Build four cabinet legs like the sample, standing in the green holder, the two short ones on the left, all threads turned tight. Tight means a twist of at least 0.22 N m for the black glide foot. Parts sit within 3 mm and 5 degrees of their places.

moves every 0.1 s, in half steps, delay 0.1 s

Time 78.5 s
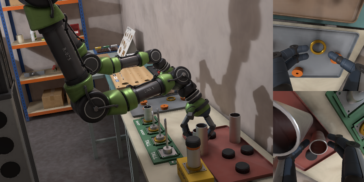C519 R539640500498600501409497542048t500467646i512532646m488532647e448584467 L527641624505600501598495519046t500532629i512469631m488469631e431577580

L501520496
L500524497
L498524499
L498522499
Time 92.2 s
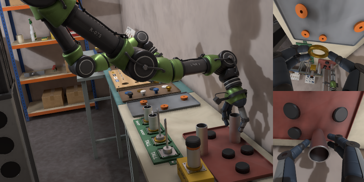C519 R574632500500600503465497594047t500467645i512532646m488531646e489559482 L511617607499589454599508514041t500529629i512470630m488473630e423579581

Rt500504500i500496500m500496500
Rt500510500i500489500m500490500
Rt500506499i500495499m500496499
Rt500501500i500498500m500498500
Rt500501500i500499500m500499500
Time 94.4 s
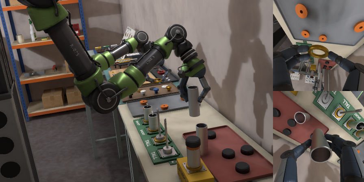C519 R536601506499600502419498558030t500476644i512524646m488524646e455581473 L511617607499589454599508514041t500529629i512470630m488473630e423579581

R383412520500448503500
R378426519500446503500
R378452519500446503500
R401510517502456501500
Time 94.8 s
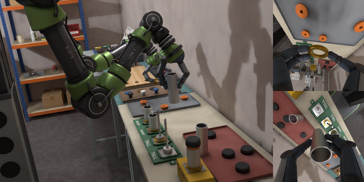C519 R517588509498600501406498533030t500476644i512524646m488524646e447583472 L511617607499589454599508514041t500529629i512470630m488473630e424579582

R431568510499470502500
R462614503499484502500
R483634499
R493638499502496501500 L500498497
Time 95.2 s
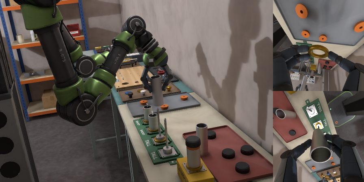C519 R504594512498600499401498513030t500476644i512524646m488524646e437586464 L511617607499589454599508514041t500529629i512470630m488473630e424579582

R496632499
R497612498
R497586498
R498556499
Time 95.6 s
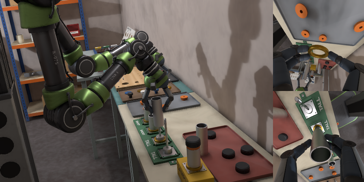C519 R504615512497600500401497512030t500476644i512524646m488524646e429586457 L511617607499589454599508514041t500529629i512470630m488473630e424579581

R498532499
R498516499
hold
hold
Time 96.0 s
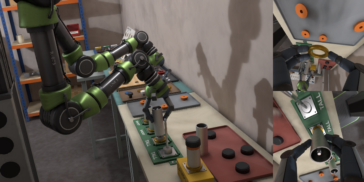C519 R504622512497600500401497512030t500476644i512524646m488524646e428586455 L511617607499589454599508514041t500529629i512470630m488473630e424579581

hold
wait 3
R501502496504502501500
R501506496508502503500
R501514496t500521492m500480493
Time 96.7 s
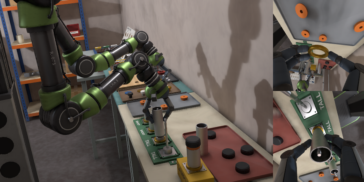C519 R504623512497600500401497512030t500476644i512524646m488524646e427586455 L511617607499589454599508514041t500529629i512470630m488473630e424579581

R500520497
R500522497
R498518499
R498512499
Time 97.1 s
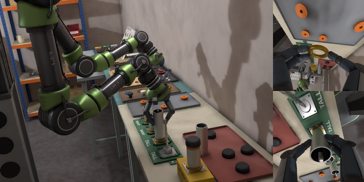C519 R504626511496600503401495513030t500476644i512524646m488524646e427586455 L511617607499589454599508514041t500529629i512470630m488473630e424579581

Lt500490497
hold
hold
hold
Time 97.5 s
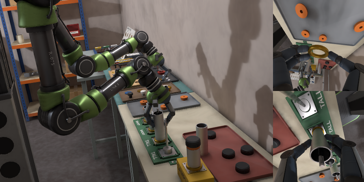C519 R504627512496600503401495513030t500476644i512524646m488524646e426586454 L511617607499589454599508514041t500530629i512470630m488473630e424579581

Rt500511497i500490497m500490497 L498484496500502500500
Rt500500501i500499500m500499500 L498470486500506500500
Rt500499500i500501500m500501500 L497466452500516500500
Rt500498500i500503500m500503500 L496472414499528502500
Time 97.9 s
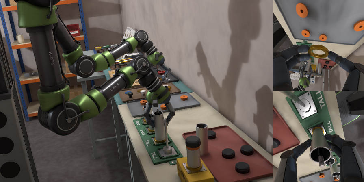C519 R504627512496600503401495513032t500475645i512524646m488524646e426586454 L511615607499589454599508513041t500530629i512470630m488473630e424579582

Rt500497499i500504500m500504500 L495478382499536502500
Rt500495500i500506500m500506500 L495482369499542502500
Rt500494500 L496482365499544502500
R498496499t500496501 L496484365499544502500
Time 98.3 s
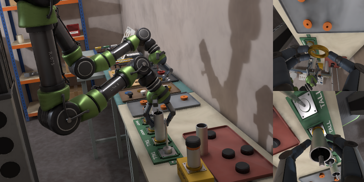C519 R504627512496600503401495513040t500471644i512528646m488528647e426586454 L510612592490589455600509496041t500530629i512470630m488473630e424580577

R498482499i500502500 L494484364499544502500
R498460499 L494484364499544502500
R498422499 L494484364499544502500
R500388497 L494484364499544502500
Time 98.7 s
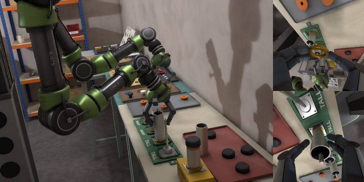C519 R504625511496600503401495512047t500467645i512532646m488531647e427586455 L510609571479589459596510472041t500530629i512470630m488473630e425580572

R506366489499502502500 L494484364497544500500
R515366474499506502500 L494484364497544500500
R535400441499514502500 L494484364499544502500
R557440410499520502500 L494484364500544500500
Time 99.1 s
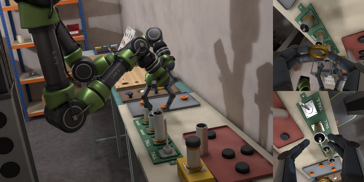C519 R505607510496600503401495513047t500467645i512532646m488532647e431586459 L509607549469588465586510450041t500530629i512470630m488473630e429580566

R573478387497526500500 L493484363500544500500
R581500376498528499500 L493482363500544500500
R583510374497530498500 L493484363499544502500
R584514373497530498500 L494484364499544502500
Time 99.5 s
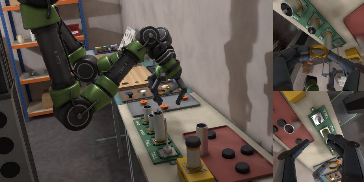C519 R516600495496600504403495525047t500467645i512532646m488532647e436586460 L508605528461588474571511431041t500530629i512470630m488473630e434577559

R584516373496530499500 L494486364499544502500
R583516374496530499500 L493488365499544502500
R581516380496530499500 L493500365500544500500
R576514387497528498500 L493518373500542500500
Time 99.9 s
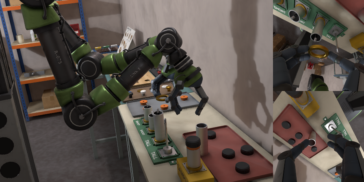C519 R529602475496600503409495541047t500467645i512532646m488532647e442585460 L508603506455588484552512415041t500530629i512470630m488473630e442573550

R562512404497522498500 L493554398500532500500
R548508426497518498500 L492586428500522500500
R530504452 L494612462498512499500
R518502474 L495624484
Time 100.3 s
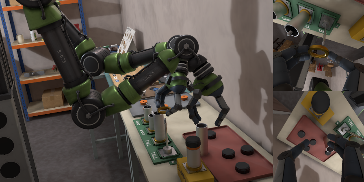C519 R540605459497600503415496553047t500467645i512532646m488532647e449584458 L507609489452587494534513407041t500530629i512470630m488473630e448567540

R507500488498504499500 L497626498
R502500497498502499500 L496620502
L498600503
L498578503
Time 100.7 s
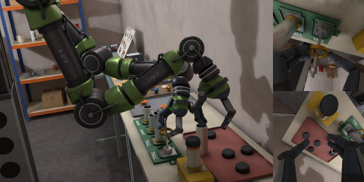C519 R543605455497600502417497555047t500467645i512532646m488532647e451583458 L507629487452587495531512406041t500530629i512470630m488473630e449565538

R497498500 L499550502
L496530502
hold
L496504502
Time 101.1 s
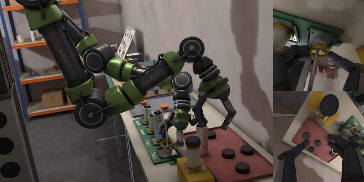C519 R543605455497600502417497556047t500467645i512532646m488532647e451584458 L507640487452588495532512406041t500530629i512470630m488473630e451563538

hold
hold
L499498502
hold
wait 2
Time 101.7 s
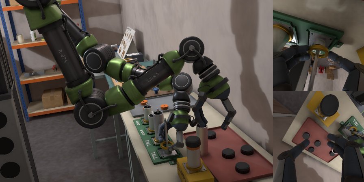C519 R543605455497600502417497556047t500467645i512532646m488532647e451584458 L507640487452588495532512406041t500530629i512470630m488473630e451563538

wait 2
L496498502
R496498502
L495498504
hold
R498496503
hold
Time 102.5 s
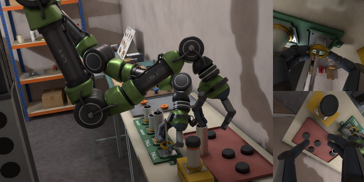C519 R543605455498600502417497556047t500467645i512532646m488532647e451584458 L507640487452588495532512406041t500530629i512470630m488473630e451564538

hold
L499502504
L501508506
L501514506
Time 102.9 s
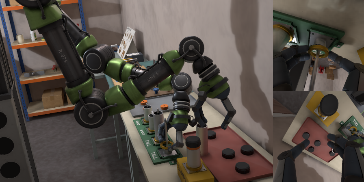C519 R543605455498600502417497556047t500467645i512532646m488532647e451584458 L507641487452588495532512406041t500530629i512470630m488473630e451564538

L500520503
L499520502
L497516500
L496510502
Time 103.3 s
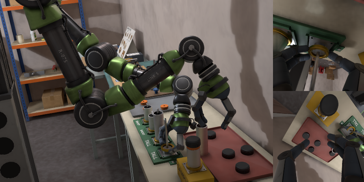C519 R543605455498600502417497556047t500467645i512532646m488532647e451583458 L507644487452588495532512406041t500530629i512470630m488473630e453562537

hold
hold
hold
Rt500499500m500501500 Lt500495498i500506498m500504498
Lt500501500i500501500m500501500
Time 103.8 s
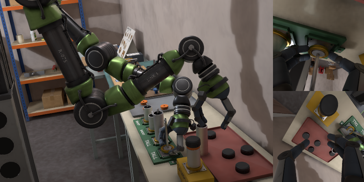C519 R543605455498600502417497556047t500467645i512532646m488532647e451583458 L507645487453588494532511406041t500530629i512470630m488473630e453561537

Lt500502500i500499500m500499500
Lt500503500i500498501m500497500
hold
Lt500502501i500499501
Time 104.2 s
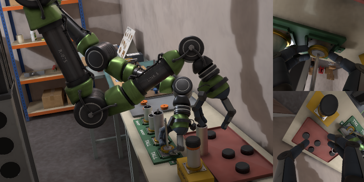C519 R543605455498600502417497556048t500467645i512532646m488532646e451583458 L507645487453588494532511406044t500531628i512468631m488472630e453562537

Lt500502501
Lt500503501
hold
Lt500504502i500498501
hold
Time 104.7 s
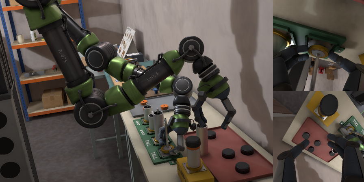C519 R543605455498600502417497556048t500466645i512532646m488532646e451583458 L507645488453588494532511406045t500531628i512468631m488470630e453561537

Lt500504502
L496492502i500498501
L496476502t500504502
L497446500500500500500t500504502
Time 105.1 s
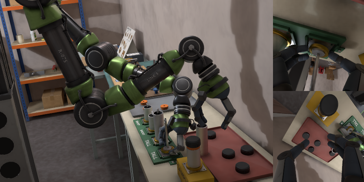C519 R543605455498600502417497556048t500466645i512532646m488532646e451583458 L507644488453588494532511406046t500532629i512467632m488470630e453562537

L497410500t500501500i500501498m500499500
R496498502 L497380500t500499499
L496362502t500498499
L495354504500500500500m500499501
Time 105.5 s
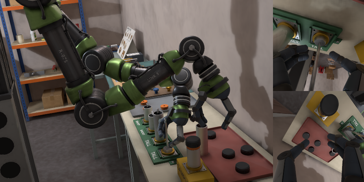C519 R543605455497600502417497556048t500466645i512532646m488532646e451584458 L508633487453588494532511406049t500535630i512467631m488469630e449566539

L494354511500498500500
L493364532501494496500
L488382564502488491500
L484410599505480486500
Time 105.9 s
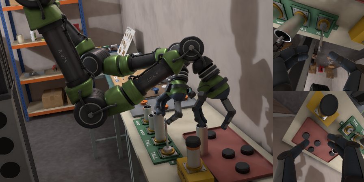C519 R543605455497600502417497556048t500466645i512532646m488532646e451584458 L507611489454589494533510406049t500533630i512468630m488468631e447568540

L480440624506476482500
L479468638508472481500
L478486645508470481500
L479494648509470479500
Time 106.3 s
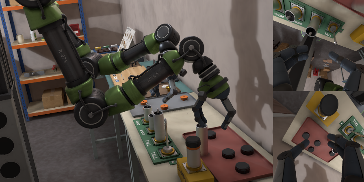C519 R543605455497600502417497556048t500466645i512532646m488532646e451584458 L505599505464593491545509411049t500533630i512468630m488468631e439574548

L479498648512470479500
R497500508500498500500 L477498647512470479500
R494506524500492500500 L478500645513470480500
R491516554500484500500 L478500645513470480500
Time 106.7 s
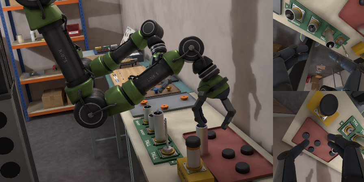C519 R543605455497600502417497555048t500466645i512532646m488532646e451584458 L503599528477597490560507420049t500533630i512468630m488468631e427580557

R488526587498474499500 L478500645516470479500
R488534610498468499500 L479500644516470479500
R485536620498464499500 L482500638515470481500
R487534611501466498500 L482500621514474485500
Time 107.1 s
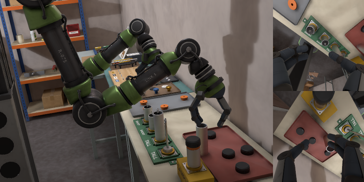C519 R542608466497600501411497546048t500466645i512532646m488532646e449584460 L500599551489599494573504432049t500533630i512468630m488468631e417584562

R489528593501472498500 L485500597511480489500
R491520567503480500500 L490498568510486490500
R494514541 L492498542
R496506522502492501500 L496498522505494496500
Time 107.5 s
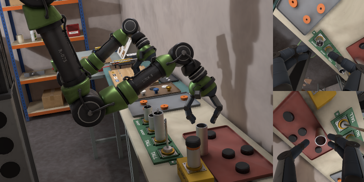C519 R540613482498600500405498530048t500466645i512532646m488532646e447584462 L498599568497600499581502442049t500533630i512468630m488468631e411585564

hold
R498500503500498500500 L498500503
hold
hold
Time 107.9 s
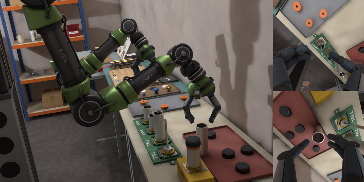C519 R540614485497600500404497527048t500466645i512532646m488532646e447584463 L497599571498600502583502444049t500533630i512468630m488468631e410585564

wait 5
R498498499 L498500499
R500498497
hold
hold
hold
R500506500
R500516500501500498500
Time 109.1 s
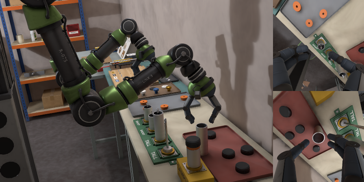C519 R540615485497600500404497527048t500466645i512532646m488532646e447584462 L497599571498600502583502444049t500533630i512468630m488468631e410585564

R500542500
R497566500
R497578500
R496576499
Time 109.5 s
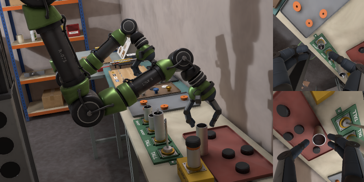C519 R540620485498600501404498527048t500466645i512532646m488532646e446585462 L497599571498600502583502444049t500533630i512468630m488468631e410585564

R497558500
R498540499
R498522499
hold
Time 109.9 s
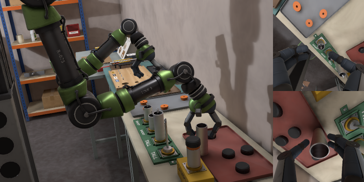C519 R540630485498600501404497527048t500466645i512532646m488532646e444585461 L497599571498600502583502444049t500533630i512468630m488468631e410585564

hold
hold
hold
Lt500502502i500499503m500498502
Lt500511510i500490510m500489509
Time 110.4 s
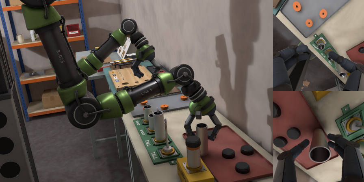C519 R540632485498600501404498527048t500466645i512532646m488532646e443585461 L497599571498600502583502444049t500533630i512468630m488468631e410585564

Lt500526516i500475516m500474515
Lt500534513i500469513m500469513
Lt500529506i500474507m500474507
Lt500516501
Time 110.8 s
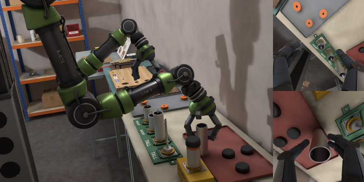C519 R540632485498600501404498527048t500466645i512532646m488532646e443585461 L497599571498600502583502444108t500563646i512439647m488439646e410585564

Lt500507500i500491500m500491500
hold
Lt500501499
Rt500508500i500492500m500492500 L496502502t500492500i500509500m500509500
Rt500502500i500498500m500498500 L497510508t500488500i500512500m500512500
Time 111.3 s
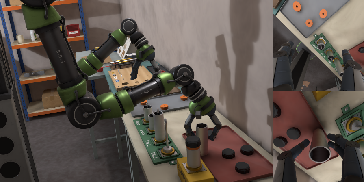C519 R540632485498600501404498527048t500467645i512532646m488532647e443585461 L497599571498600502583502444126t500574646i512427647m488426647e410585564

Rt500511498i500492499m500492499 L494524518t500489499i500510499m500511499
Rt500505500i500495500m500495500 L494540531t500490499i500509499m500510499
L492554539t500490499i500510499m500511499
Rt500501500i500499500m500499500 L490562545t500488500i500511500m500512500
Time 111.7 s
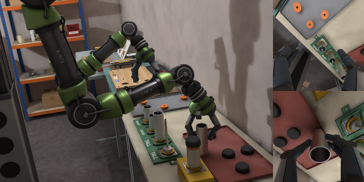C519 R540632485498600501404498527034t500474645i512525646m488526646e443585461 L497603574498600502583502444101t500560645i512441647m488442647e408585564

Rt500511497i500492498m500492498 L490564548t500488500i500512500m500513500
Rt500521492i500485495m500485495 L489566550t500487500i500513500m500513500
Rt500524490i500482494m500481494 L490564548t500488500i500512500m500512500
Rt500522491i500482494 L490564548t500488500i500512500m500512500
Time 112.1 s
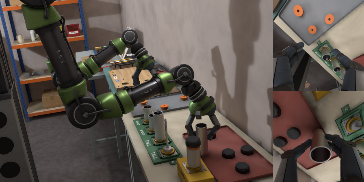C519 R540632485498600501404498527031t500477644i512525646m488525646e443585461 L496614582498600501583502444072t500545645i512456646m488457646e405586565

R497490500t500522491i500480493m500480493 L490564548t500497500i500502500m500502500
R497474500 L490562545t500489498i500508499m500508499
R490446500 L491554541t500495500i500505500m500504500
R478416503 L491544534
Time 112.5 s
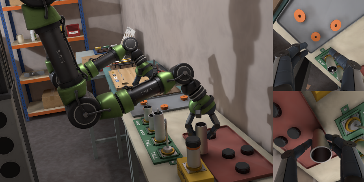C519 R540630485498600501404498527030t500477644i512524646m488525646e443585461 L494624589498600501583502444052t500534645i512465646m488466646e403586565

R459394504 L494530524t500494500i500505500m500505500
R445384505 L496518515t500500501i500501500m500500501
R435380505 L497510508500500500500
R429380506 Lm500498500
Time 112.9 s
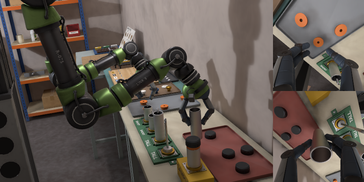C519 R534614485499600501404498527030t500477644i512524646m488525646e442585461 L494629593498600501583502444045t500531645i512469646m488469647e403586565

R427380506 Lt500502500
R424382507
R418394507
R408416507 L498498499
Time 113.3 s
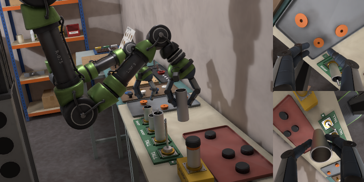C519 R523595486499600501404499527030t500477644i512524646m488525646e440585461 L494630594498600501583502444048t500533646i512468646m488468646e403586565

R411466507
R428530505
R453586502
R474618500
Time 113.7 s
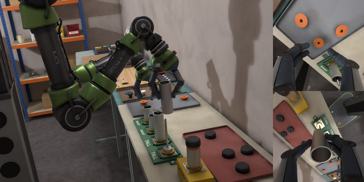C519 R511591488499600501404498527030t500477644i512524646m488525646e435586460 L494629594498600501583502444048t500533646i512468646m488468646e403586565

R488630499499500502500
R496628499
R497614500
R497592500
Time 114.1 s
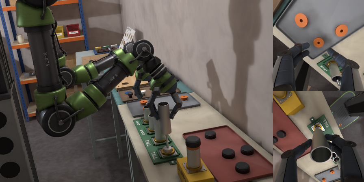C519 R509611488497600500404497527030t500477644i512524646m488525646e424586454 L494629594498600501583502444048t500533646i512468646m488468646e403586565

R496564499
R497540498
R497522498
hold
